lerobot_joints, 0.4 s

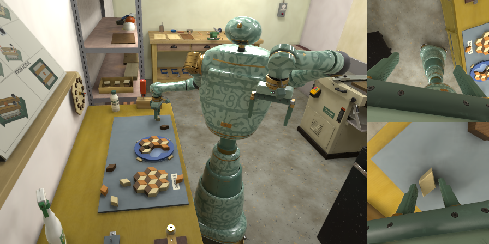R joints -48 2 65 111 78 -105 -125, -59 -529 47, 0 0 -100, 98 18 0, 43. L joints 129 32 -110 80 161 -120 86, 481 200 502, 0 0 -100, 0 -100 0, 110. Torso joints 480. Base. Camera 1299 205 935, -80 -31 -52, -39 92 4
{"right_j1.pos": -48.3, "right_j2.pos": 1.8, "right_j3.pos": 65.3, "right_j4.pos": 110.8, "right_j5.pos": 78.4, "right_j6.pos": -104.7, "right_j7.pos": -124.7, "right_grip.pos": 39, "left_j1.pos": 129.2, "left_j2.pos": 31.8, "left_j3.pos": -109.5, "left_j4.pos": 80.3, "left_j5.pos": 161.1, "left_j6.pos": -119.7, "left_j7.pos": 85.7, "left_grip.pos": 100, "t1.pos": 479.6, "forward.pos": 0.0, "left.pos": 0.0, "turn_left.pos": 0.0}

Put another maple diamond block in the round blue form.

{"right_j1.pos": -48.2, "right_j2.pos": 1.5, "right_j3.pos": 65.0, "right_j4.pos": 110.9, "right_j5.pos": 77.3, "right_j6.pos": -104.3, "right_j7.pos": -124.7, "right_grip.pos": 16, "left_j1.pos": 129.3, "left_j2.pos": 31.8, "left_j3.pos": -109.5, "left_j4.pos": 80.3, "left_j5.pos": 161.1, "left_j6.pos": -119.7, "left_j7.pos": 85.7, "left_grip.pos": 100, "t1.pos": 479.6, "forward.pos": 0.0, "left.pos": 0.0, "turn_left.pos": 0.0}
